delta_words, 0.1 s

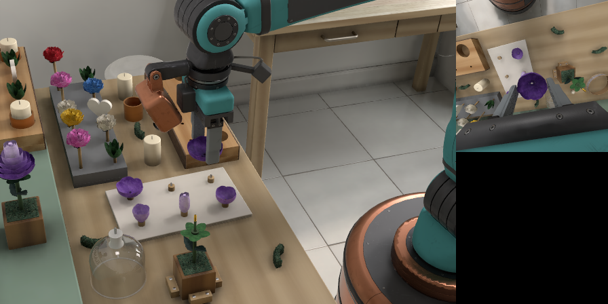R -8 647 905, 0 100 0, 36 1 -93, 59. Camera 835, 3 59 81, 100 -5 0

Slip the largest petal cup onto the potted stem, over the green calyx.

R left 4 up 4 near 62 tipaway 0 close 2
